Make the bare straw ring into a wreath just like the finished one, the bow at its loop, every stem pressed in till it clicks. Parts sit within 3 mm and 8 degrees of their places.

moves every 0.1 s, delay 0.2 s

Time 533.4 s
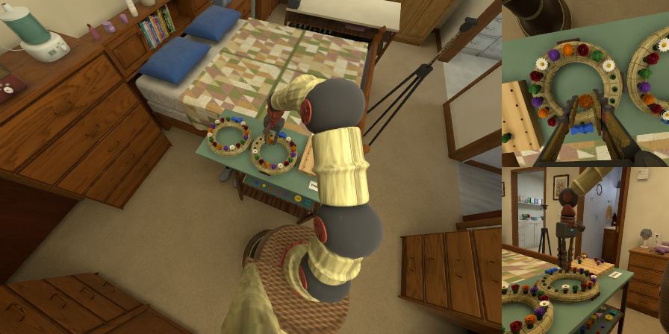C563 R523696391501600500414501551029e535560310

R466498503
R478500502
R488503501
R495506499500500501500
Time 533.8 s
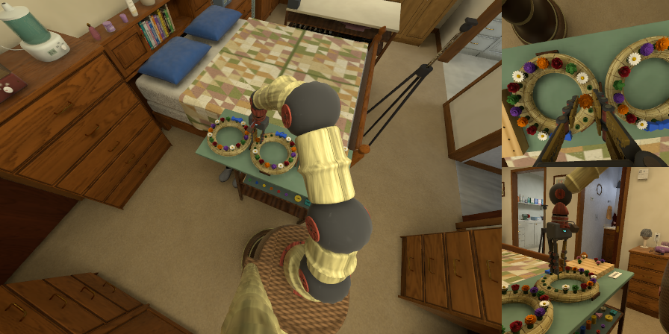C563 R508696393501600500414501551029e529563311

R499506499
R500503499
hold
hold
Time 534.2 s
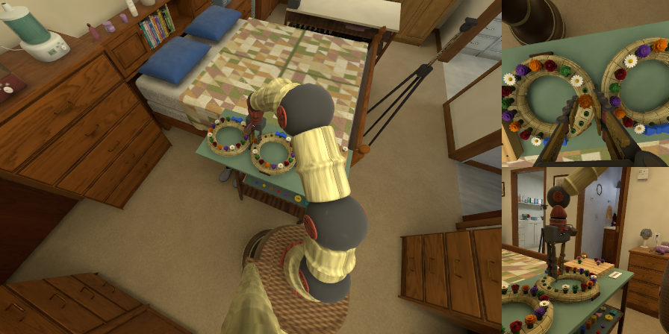C563 R506699394500600500414500551029e527565312

R501498498
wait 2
R502498499
R503498498
hold
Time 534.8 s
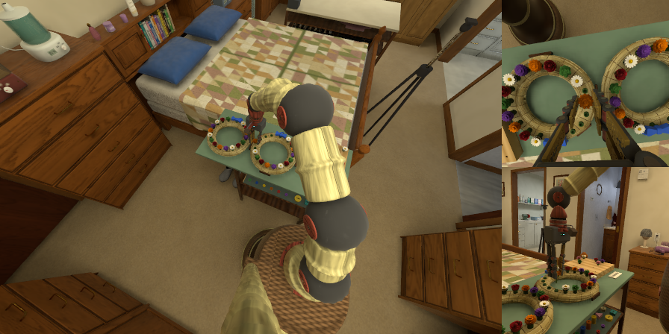C563 R506699394500600500414500551029e528565312

hold
hold
R500507498
R500516498
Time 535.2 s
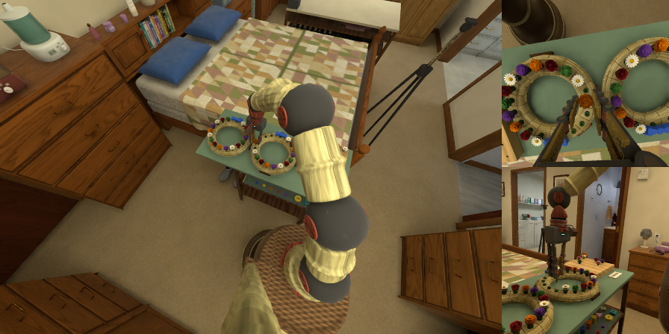C563 R507699393500600500414500551029e528565312

R501521498
R501518499
R501516499
R501515499
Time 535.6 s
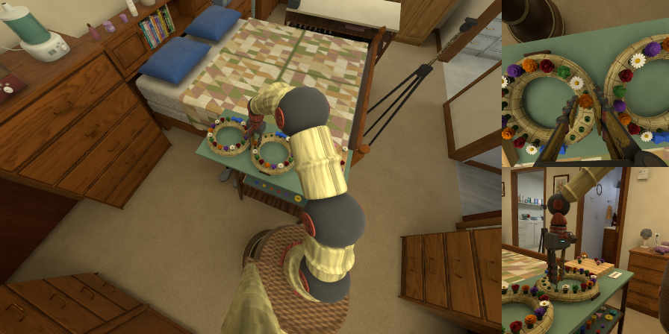C563 R507707393500600500414500551029e527569315

R501513498
R501511498
Re497507510
R501502498
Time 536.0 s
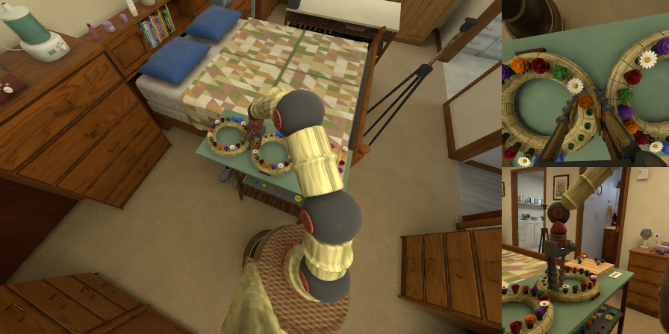C563 R507713393500600500414500551029e526572317

R501502498
hold
hold
R501501498
R501499498500500500513
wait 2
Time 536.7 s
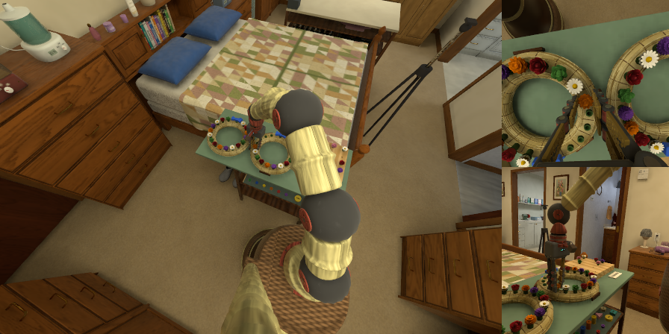C563 R507713394500600500414500551029e526572318

hold
hold
hold
hold
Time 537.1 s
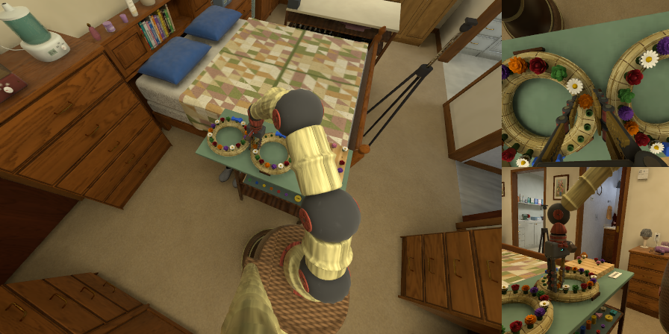C563 R507713393500600500414500551030e526572318

hold
R500497499
R500493499
R500488499
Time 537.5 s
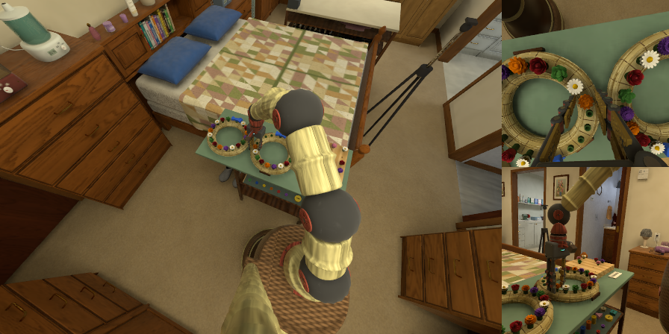C563 R507713393500600500414500551042e526572318

R501480499
R502476498
R506477497
R512481495
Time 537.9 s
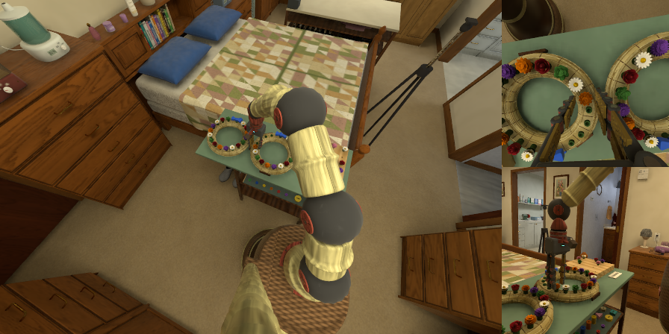C563 R507706393500600500414500551042e527568315

R523488492
R533493489
R544497485
R551498482
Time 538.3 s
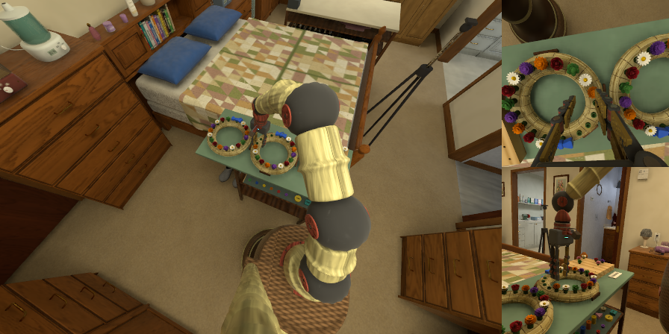C563 R516701390500600500414500551042e532563312

R554499480
R554499481
R553499482500499500500
R553499482
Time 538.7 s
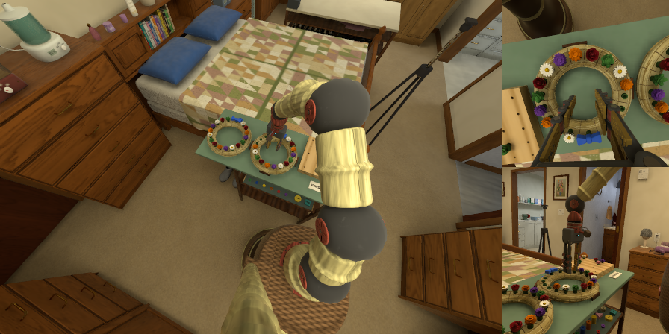C563 R537701383500600500414499551042e543558307

R554499482
R554499481
R554499481
R554499481
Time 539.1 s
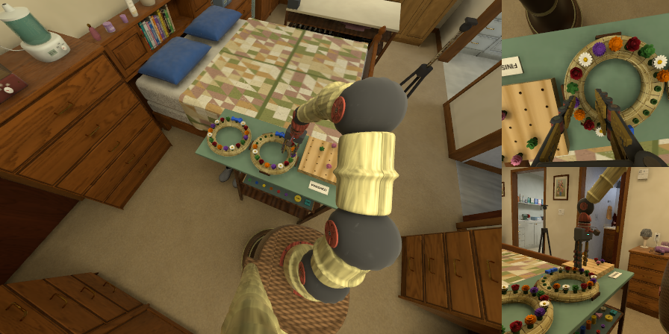C563 R559702375499600500413499550042e554555304

R554499481
R554499482
R554499482
R553499482
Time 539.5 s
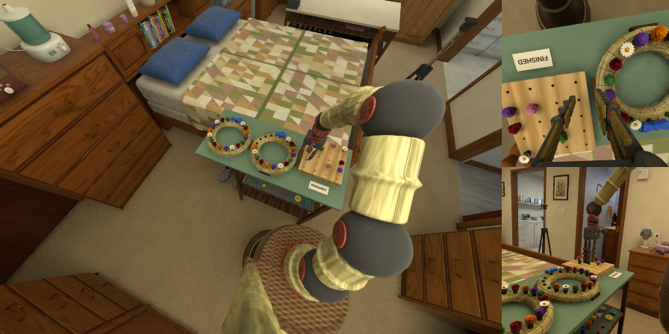C563 R582702368499600500413499550042e565554300

R553499482500499499500
R554499482
R554499481
R552499482
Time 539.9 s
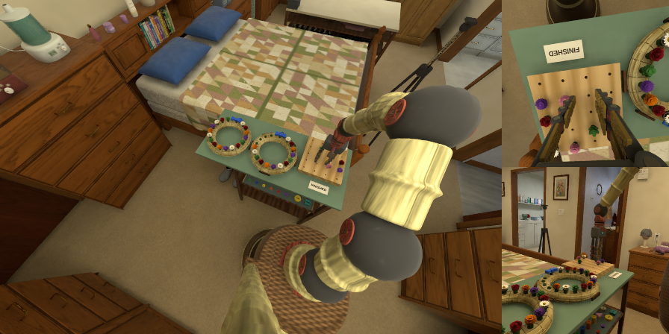C563 R604702360499600501413499549042e576554296

R545499485
R535499488
R523501492
R513504495
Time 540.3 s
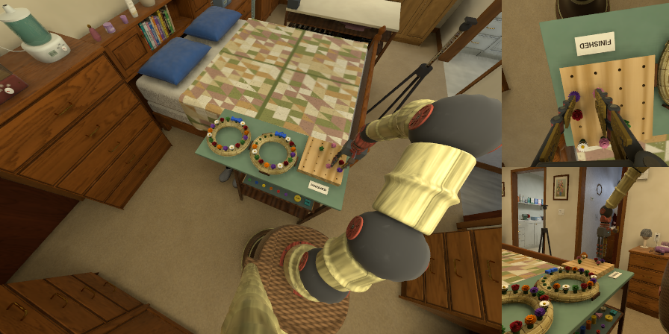C563 R621703354499600501413499549042e583556294

R505506498
R501506499
hold
R499500499
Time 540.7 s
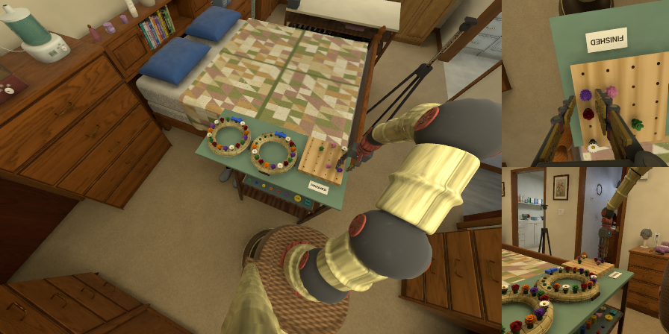C563 R627706353500600500413500549042e587558294

hold
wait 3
R498499500
R497499500
hold
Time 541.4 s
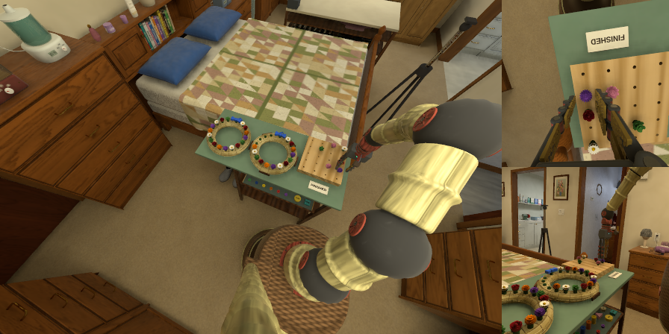C563 R627706353500600500413500549042e587558294

hold
hold
R500507499
R500516499
R500520499
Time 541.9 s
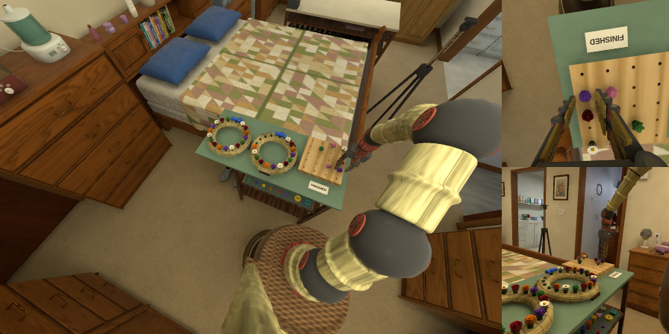C563 R626706353500600500413500549042e588559295

R500515500
R499507499
R499500499
hold
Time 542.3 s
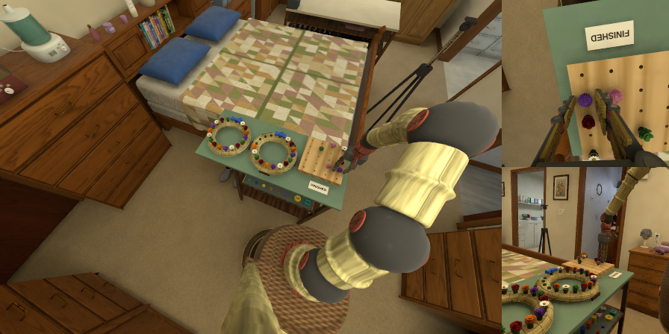C563 R626714353500600500413500549042e589563298

R499498499500500500483
hold
hold
hold
